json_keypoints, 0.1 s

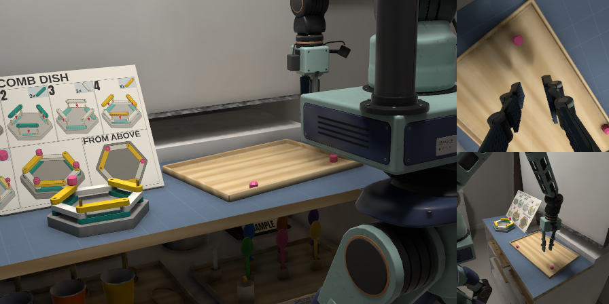R 472 -114 113, 0 0 -100, -97 23 0, 30. Base. Camera -672 683 416, 86 -43 -26, -46 -89 -4
{"arm": {"points": [472.9, -114.7, 233.0, 496.9, -120.0, 112.9, 448.1, -108.6, 113.1]}, "base": [0.0, 0.0, 0.000]}

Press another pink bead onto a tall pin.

{"arm": {"points": [470.0, -155.6, 217.0, 494.5, -162.8, 97.1, 446.4, -148.9, 96.9]}}
